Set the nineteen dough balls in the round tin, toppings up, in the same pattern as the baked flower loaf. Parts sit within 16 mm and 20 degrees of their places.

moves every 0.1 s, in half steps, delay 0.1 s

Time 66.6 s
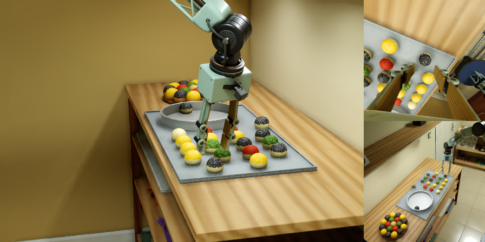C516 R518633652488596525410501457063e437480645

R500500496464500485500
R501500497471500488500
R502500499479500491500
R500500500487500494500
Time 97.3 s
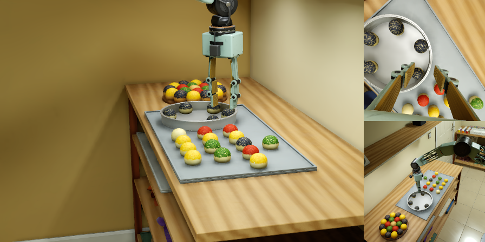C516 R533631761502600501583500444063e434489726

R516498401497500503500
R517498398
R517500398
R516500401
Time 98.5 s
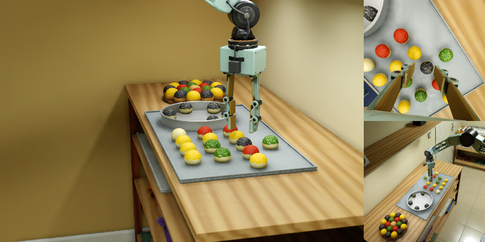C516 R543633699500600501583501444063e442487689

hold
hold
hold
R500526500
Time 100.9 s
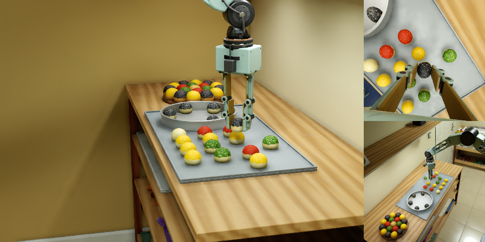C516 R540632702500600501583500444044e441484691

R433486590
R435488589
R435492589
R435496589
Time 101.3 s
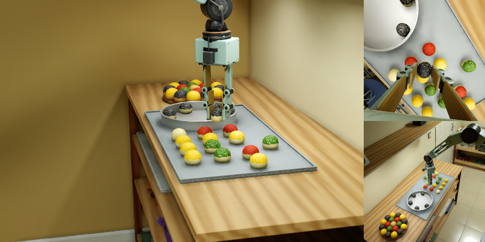C516 R523629724501600500583499444044e433472703

R433496590
R435498589
R434500587
R438504586
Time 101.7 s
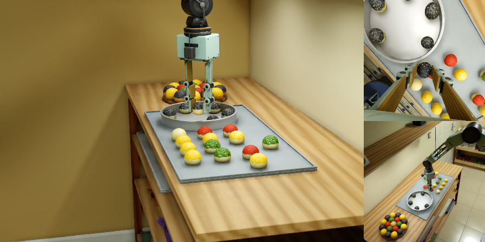C516 R509629744501600500583499444044e426465716

R442506580
R454510562
R468512543
R485510521
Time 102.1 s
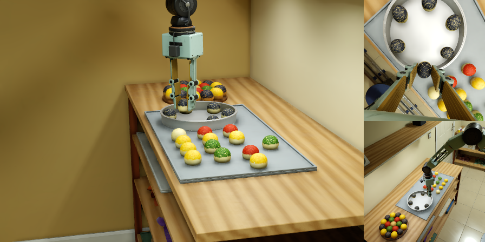C516 R497630759501600499583499444044e420462727

hold
hold
hold
R500524500
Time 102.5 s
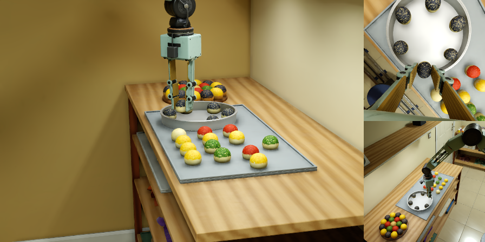C516 R496631761500600500583500444044e420463728

R497550499
R500564500
R500556500
R500538500
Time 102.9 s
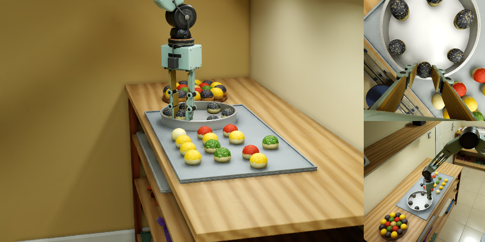C516 R496642761499600500583501444044e423469730

R500522500501500497508
hold
hold
R500502500
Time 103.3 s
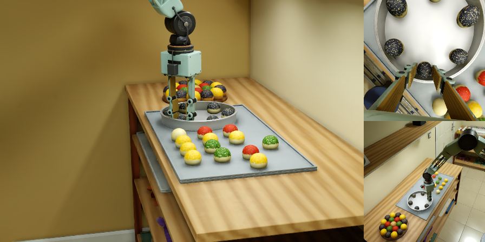C516 R496646761500600500583500444048e425472730

hold
R500500500
hold
hold
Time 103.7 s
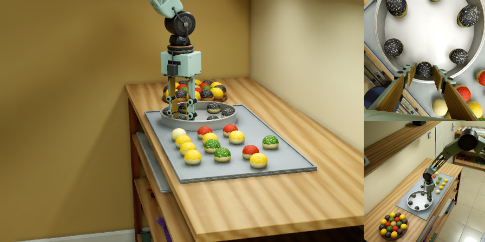C516 R496646761500600500583500444052e425472730

hold
R500482500
R501460497500500500511
R504442488
R511438474
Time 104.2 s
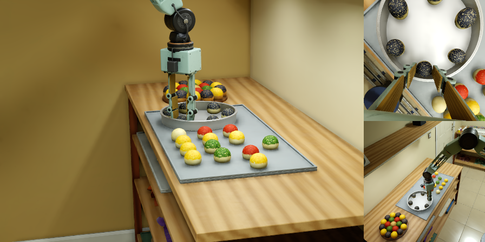C516 R496642761501600501583500444053e423469729

R524452443
R536472414
R545488398
R545494398
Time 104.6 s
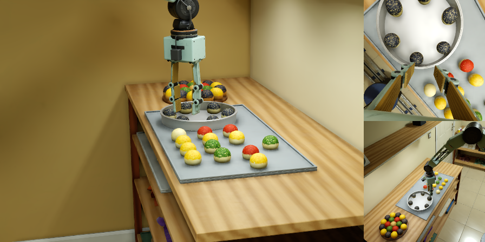C516 R501631749501600501583500444063e423462721

R543498398498500501500
R542502401
R541506404
R538508411
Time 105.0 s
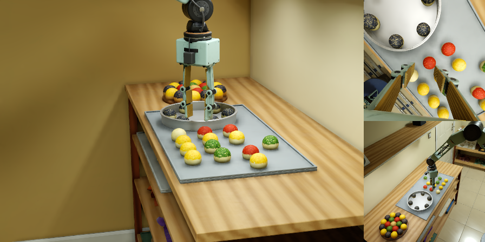C516 R510631727499600501583501444063e428464706

R531514432
R522516452
R510512477
hold
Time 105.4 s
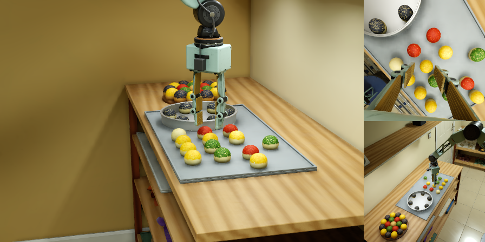C516 R517633711499600501583502444063e432469696

hold
hold
R500526500
R500550500
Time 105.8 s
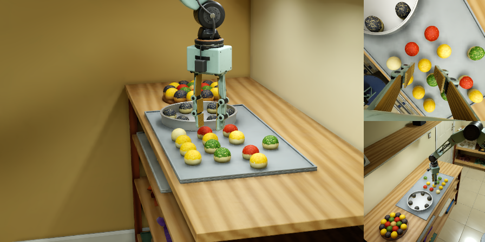C516 R518634710500600500583500444063e433469696

R501558502
R500546500
R500528500
R500518500499500498481
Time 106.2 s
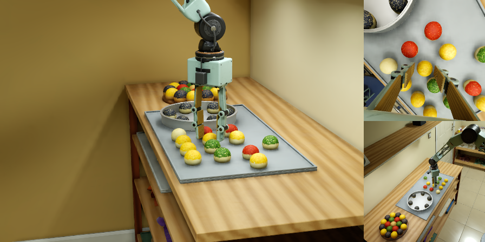C516 R518644710499600500583500444063e436476697

R498508501
R500502500
hold
hold
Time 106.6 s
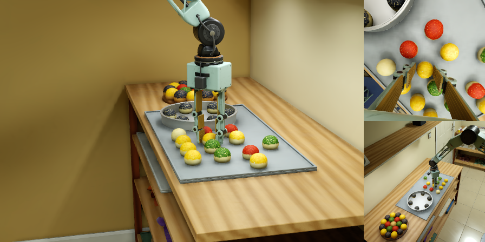C516 R518647710500600500583500444049e437477697

hold
hold
hold
R500482500
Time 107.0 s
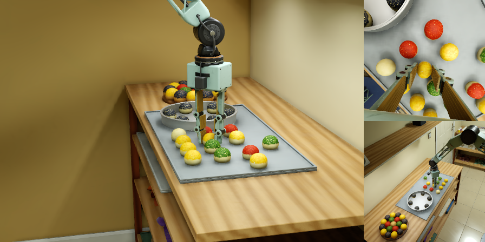C516 R518647710500600500583500444045e437477697

R500462500
R497438508
R493434520
R485446554501500502500
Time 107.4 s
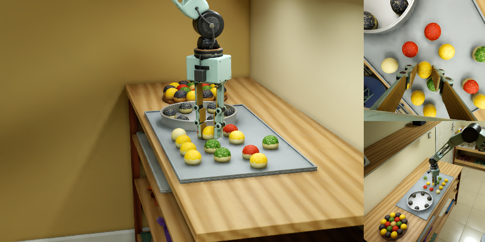C516 R518639711501600500583499444044e434472697

R476468585
R470484603
R468488603
R470490603
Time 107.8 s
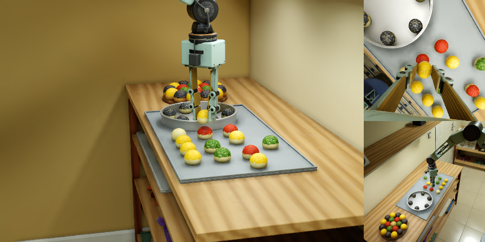C516 R514631724500600500583500444044e429466707

R472494602
R471494604
R471494604
R470496603
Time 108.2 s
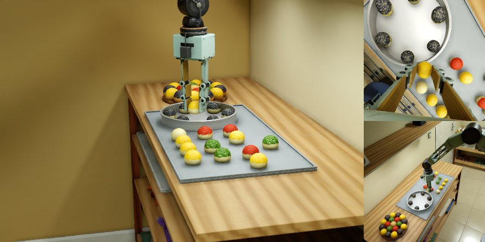C516 R506629750500600499583499444044e424465721

R472498602
R470500603
R470504603
R472506597
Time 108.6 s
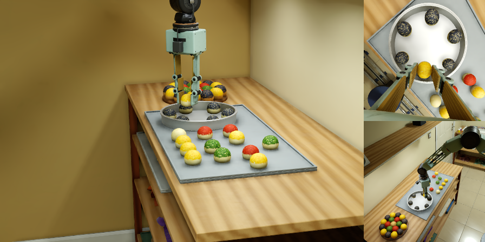C516 R500628773500600499583499444044e419466735

R474508590
R479510571
R485510549
R495508526
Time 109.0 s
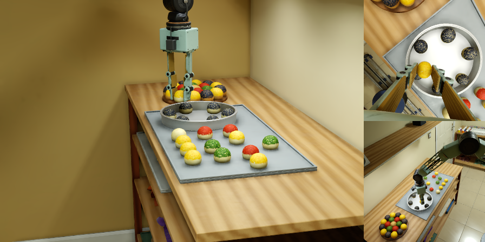C516 R494630792500600499583499444044e415471747

hold
hold
hold
R499524498
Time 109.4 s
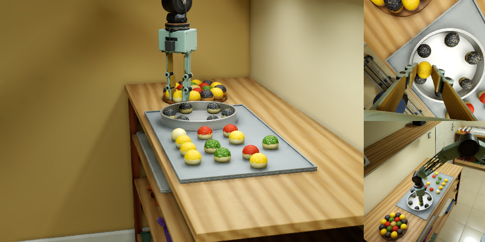C516 R493631795500600500583500444044e415472748

R499550498
R499564498
R499556498
R500538500
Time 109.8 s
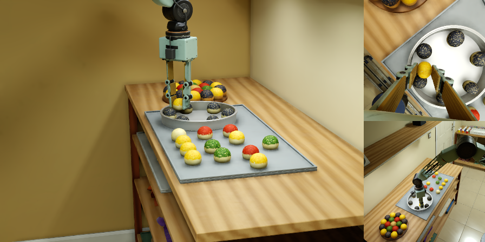C516 R493640795499600500583500444044e418477749

R500522500500500500508
hold
hold
hold
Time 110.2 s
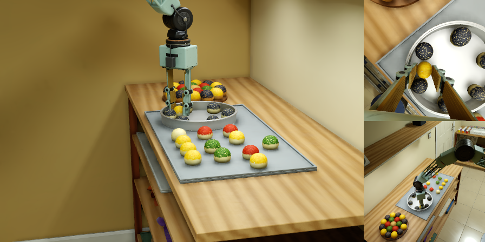C516 R493646795499600500583500444052e419481750

hold
hold
R498482501
R500462500
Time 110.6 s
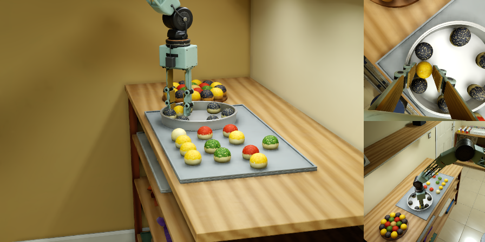C516 R493646795500600500583500444052e419481750

R506442489
R518440469500500500510
R534454441
R547476419
